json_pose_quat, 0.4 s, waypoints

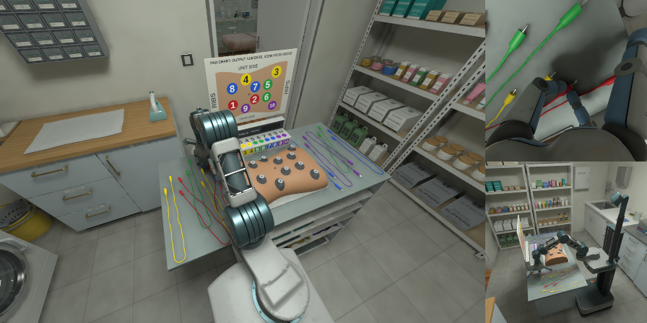R 677 58 898, 0 0 -100, 12 -99 0, 6, tips 0 -12 158, 123 0 139, 0 14 158, -123 0 139. Base. Camera 15 132 1570, 65 -27 -71, -38 -93 0
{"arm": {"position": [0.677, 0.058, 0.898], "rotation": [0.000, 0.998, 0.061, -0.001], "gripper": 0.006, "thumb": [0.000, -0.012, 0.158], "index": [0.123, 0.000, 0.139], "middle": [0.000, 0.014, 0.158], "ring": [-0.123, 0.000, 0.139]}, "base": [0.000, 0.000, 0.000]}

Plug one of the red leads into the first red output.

{"arm": {"position": [0.675, 0.061, 0.907], "rotation": [0.000, 0.998, 0.061, 0.001], "gripper": 0.000, "thumb": [0.000, -0.010, 0.157], "index": [0.117, 0.000, 0.145], "middle": [0.000, 0.009, 0.155], "ring": [-0.117, 0.000, 0.145]}, "base": [0.000, 0.000, 0.001]}
